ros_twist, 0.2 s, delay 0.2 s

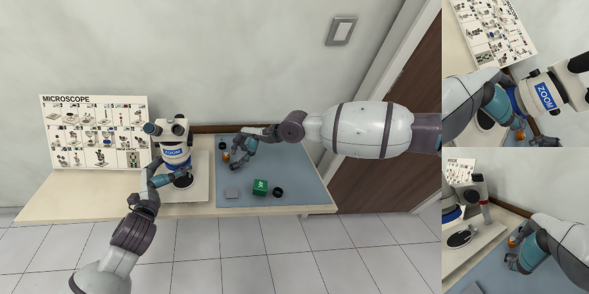R 755 -100 815, -17 44 -88, 93 36 0, 23, tips 22 28 153, 22 88 155, 9 55 93. L 679 123 868, 69 -72 -2, -71 -68 17, 86, tips 20 -12 156, 34 -114 157, 9 -121 155. Base. Head -3 43. Camera 233 -4 1351, 73 -4 -68, -5 -100 0

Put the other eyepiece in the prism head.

right_twist: {linear: {x: 0.006, y: -0.015, z: -0.042}, angular: {x: 0.00, y: 0.00, z: 0.04}}
right_gripper: {position: 0.022}
right_thumb: {thumb_x: 0.000, thumb_y: 0.000, thumb_z: 0.000}
right_index: {index_x: 0.000, index_y: 0.000, index_z: 0.000}
right_middle: {middle_x: 0.000, middle_y: 0.000, middle_z: 0.000}
left_twist: {linear: {x: 0.000, y: 0.000, z: 0.000}, angular: {x: 0.00, y: 0.00, z: 0.00}}
left_gripper: {position: 0.070}
left_thumb: {thumb_x: 0.000, thumb_y: 0.000, thumb_z: 0.000}
left_index: {index_x: 0.000, index_y: 0.000, index_z: 0.000}
left_middle: {middle_x: 0.000, middle_y: 0.000, middle_z: 0.000}
cmd_vel: {linear: {x: 0.000, y: 0.000}, angular: {z: 0.00}}
head: {pan: 0.00, tilt: 0.00}
